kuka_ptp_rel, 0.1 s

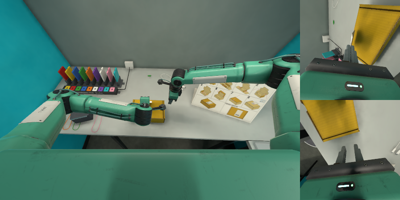R joints 87 35 -112 105 82 -64 -10, 536 -134 136, 0 6 -100, 99 -15 -1, 25. L joints 61 24 -97 125 10 -99 7, 489 26 178, 74 -1 -67, -67 1 -74, 0. Torso joints 772. Base. Head 0 55. Camera 128 0 731, 57 0 -82, 0 -100 0

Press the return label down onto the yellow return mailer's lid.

R: PTP_REL {A1 0.15, A2 -0.47, A3 -0.15, A4 -0.53, A5 0.32, A6 -0.82, A7 -1.86}
L: PTP_REL {A1 0.04, A2 -1.28, A3 0.30, A4 -1.09, A5 0.53, A6 -0.08, A7 -0.42}
